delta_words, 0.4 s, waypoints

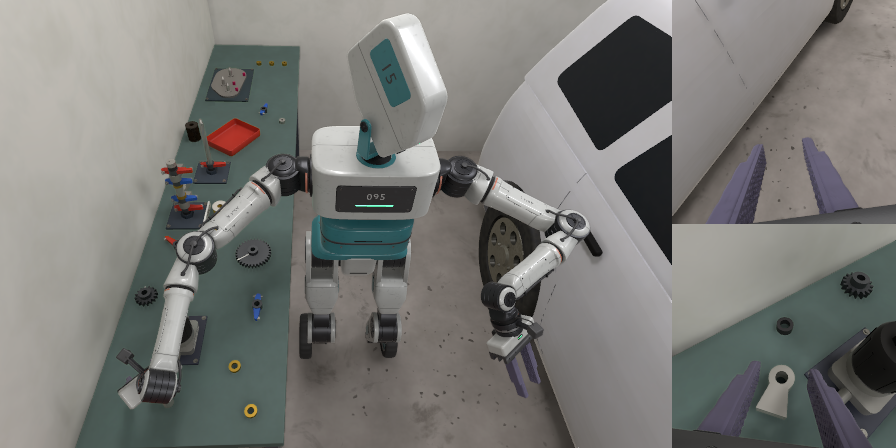R -448 1055 434, -48 77 43, 67 0 74, 55. L 518 1015 401, 41 76 -49, -77 0 -64, 44. Base. Camera 1129, 3 74 67, 100 -4 0

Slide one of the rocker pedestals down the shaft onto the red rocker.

R left 13 down 47 away 11 L tipaway 0 B500500500
